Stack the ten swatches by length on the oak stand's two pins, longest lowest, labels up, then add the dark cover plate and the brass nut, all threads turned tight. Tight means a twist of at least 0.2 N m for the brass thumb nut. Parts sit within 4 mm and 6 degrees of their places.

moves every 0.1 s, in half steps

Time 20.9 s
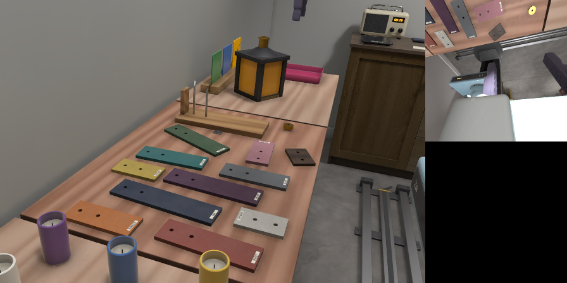C526 R543529476500600500533500594072e593448419

R500500500500500500495
R490504492
R478510480500500502500
R459520463
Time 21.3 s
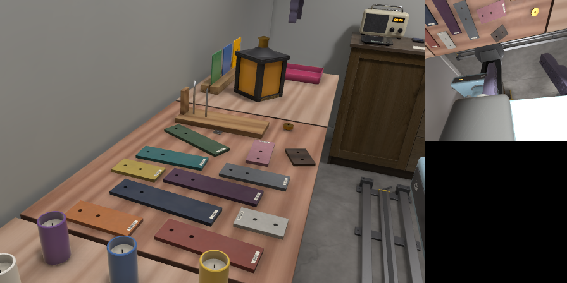C526 R540531473499600501533500594067e592448419

R439528446501502504500
R425534437501504506500
R425536433503502506500
R425536433503502504500
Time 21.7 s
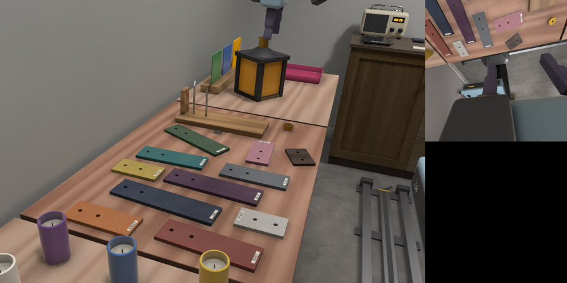C526 R526537461496600502535500594067e585449416

R425534433501502504500
R425534435501502506500
R425534435501502506500
R425538433501502506500
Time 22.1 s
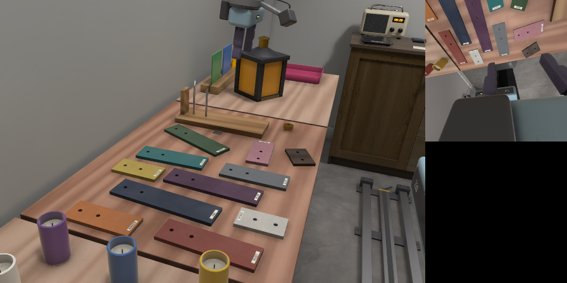C526 R508546445492600503536500593067e576453413

R425540435503502506500
R427542436503502506500
R429544436
R430548438501502504500
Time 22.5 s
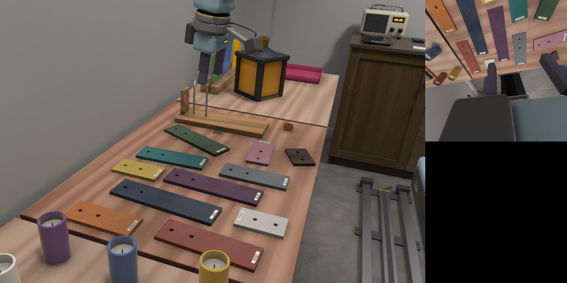C526 R492555431490599505537500593067e563459408

R430550440501502506500
R434556441501502506500
R435564443
R440572448501502504500
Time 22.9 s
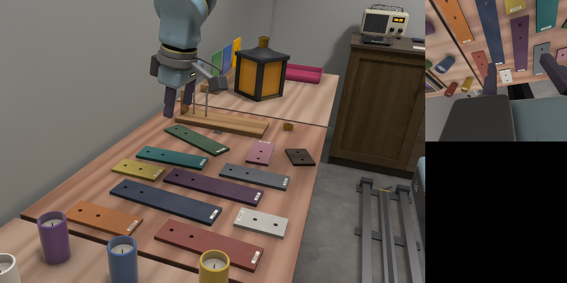C526 R477568418487599506539500592067e550469403

R449578455503502506500
R461588465
R473594476
R486602488
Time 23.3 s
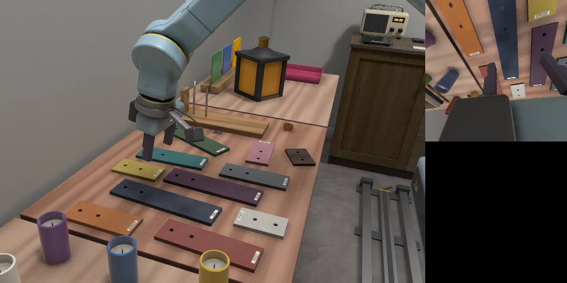C526 R469588411485599507539500592067e539483398

R495604495
R500588500
R500564502
R500536500
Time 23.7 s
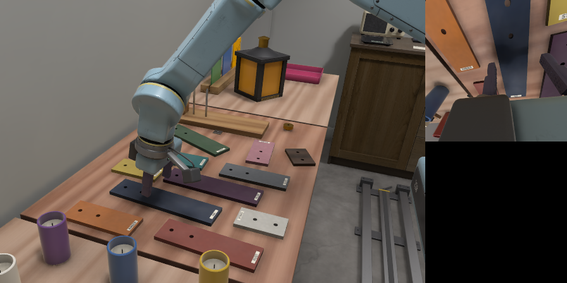C526 R469605411484599507539500592067e532495399

hold
hold
hold
hold
R500502500
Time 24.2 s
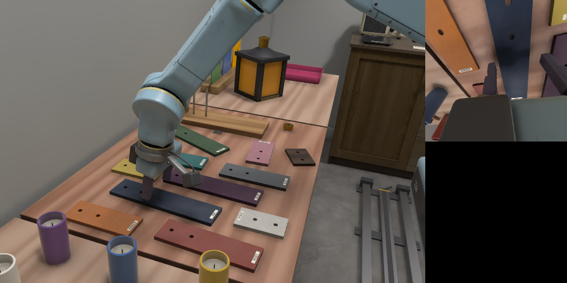C526 R469606411484599507539500592067e531496399

R500506502
R498510502
R496510501
R498510498502500500500
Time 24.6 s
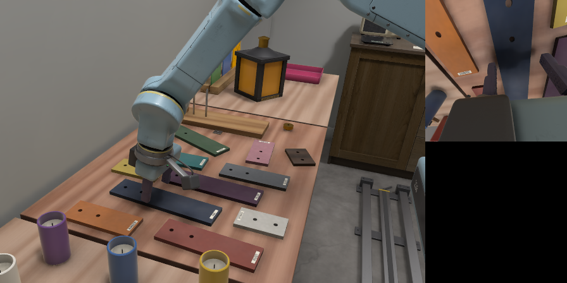C526 R468608411484599507539500592067e530497399

R498512500
R498512500
R500512502
R500510502
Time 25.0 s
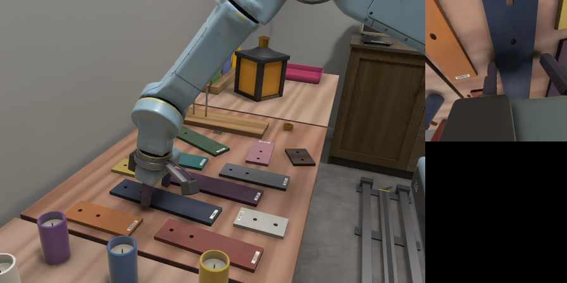C526 R468610411485598508539499592067e529499398

R501510504
R501510504
R502510502
R500510500
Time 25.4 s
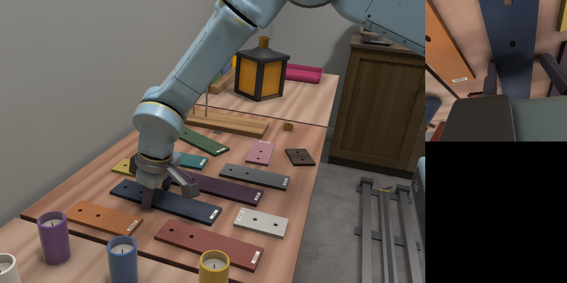C526 R468612412484598508539499592067e529501399

R500500500
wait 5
R500502500
hold
hold
hold
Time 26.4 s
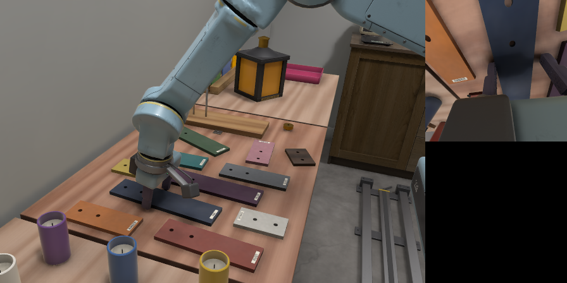C526 R468612412484598508539499592067e529501399

R500502500498500500500
hold
hold
hold
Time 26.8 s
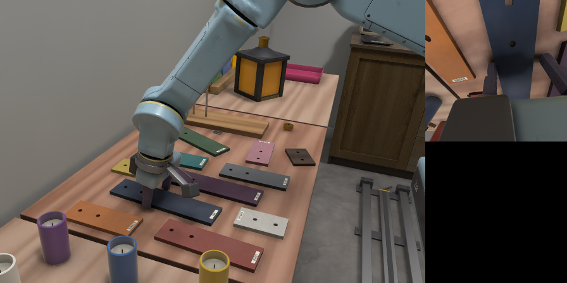C526 R468612412484599507539499592067e529501399

R500502500500500500485
hold
hold
hold
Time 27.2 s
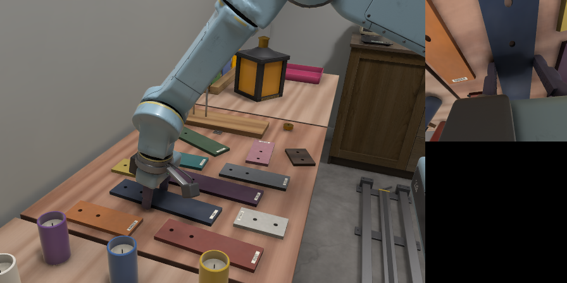C526 R468612412484598507539499592056e529501399

hold
R500502500500500500495
hold
hold
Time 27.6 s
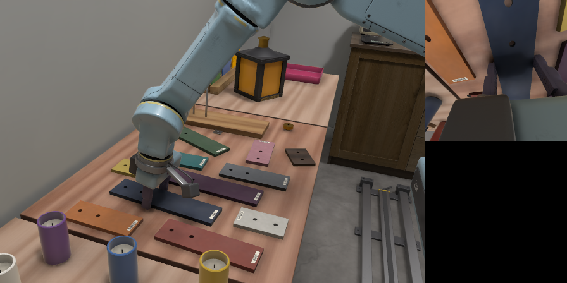C526 R468612412484598507539499592056e529501399

R500484500
R500462500
R500430500
R500408502
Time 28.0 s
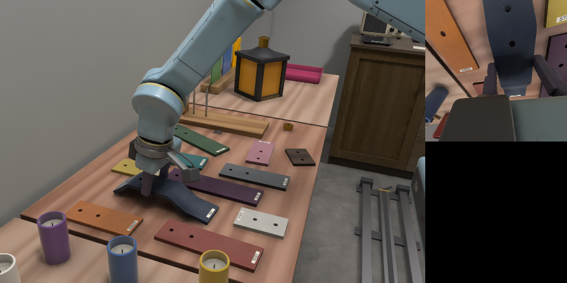C526 R468601412484598507539499592056e532495399

R501394504
R502394512
R507398529
R515408550500498500500
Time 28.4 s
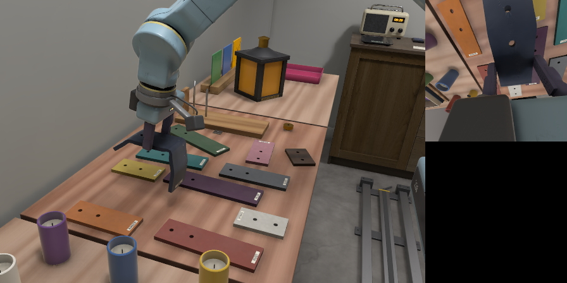C526 R470578416484598508539499592056e540481400

R522434573
R527458591
R531478604500498500500
R534494608
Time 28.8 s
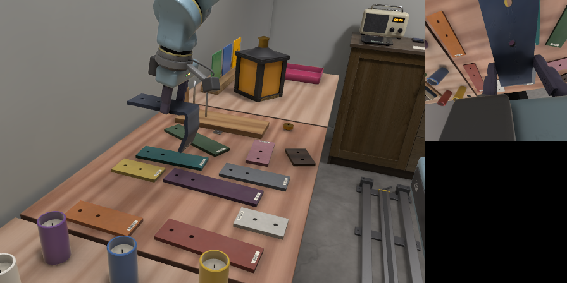C526 R476570436484598507538499593056e548475411

R532502606500498500500
R532502606
R532500606500498500500
R534500608
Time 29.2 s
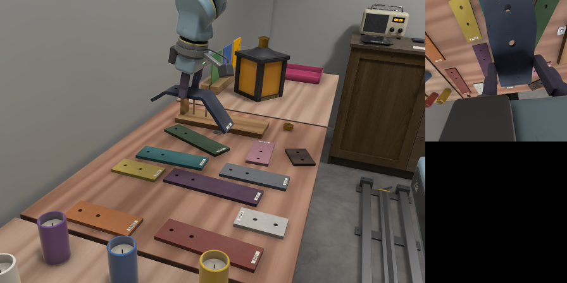C526 R483571460484599507536499593056e552476425

R534502606500498500500
R534502608
R532502608500498502500
R532502606
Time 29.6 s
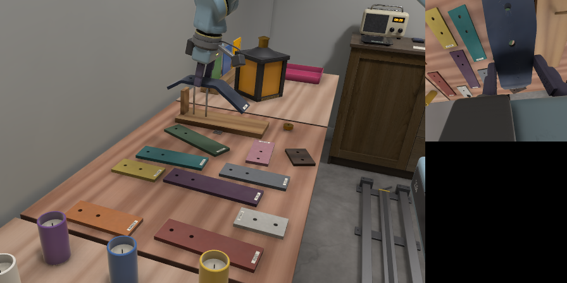C526 R490571483484598507535499594056e557480438

R531500604
R534502606500498500500
R533504604
R529508592
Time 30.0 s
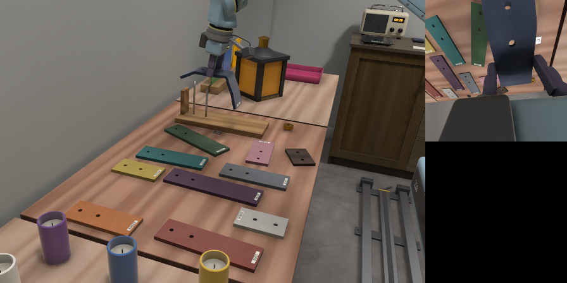C526 R498572506484599506534499594056e561488451

R520516565
R511522537
R503516516
R501506506
